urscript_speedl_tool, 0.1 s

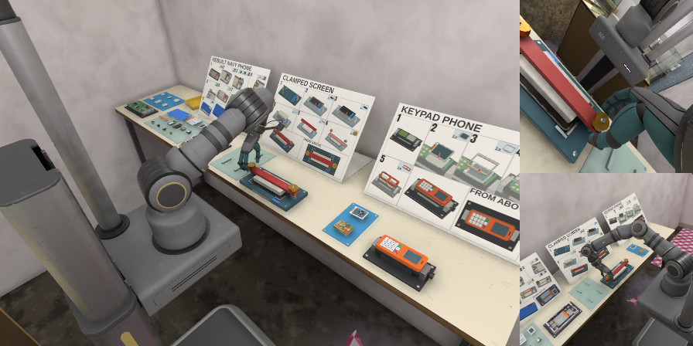R -85 617 902, 0 100 0, -66 0 -75, 46, tips 13 10 104, 20 69 105, 5 69 105. Base. Camera 680, -5 59 81, 100 9 0

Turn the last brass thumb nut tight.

speedl(in_tool([0.002, -0.007, -0.125, 0.00, 0.00, 0.00]), a=5)
rq_move(108)
set_thumb([0.000, 0.000, 0.000])
set_index([0.000, 0.000, 0.000])
set_middle([0.000, 0.000, 0.000])
set_base([0.000, 0.000, 0.00])
